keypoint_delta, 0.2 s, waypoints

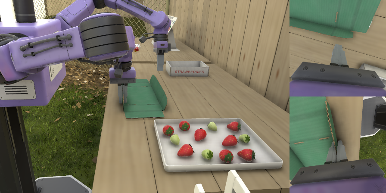R -76 350 822, 0 100 0, -99 0 -13, 5. L 81 282 1053, 3 99 -17, -13 17 98, 0. Camera 364, 1 38 93, 100 -3 0

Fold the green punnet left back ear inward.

R501503500494500499505500500 L500514500
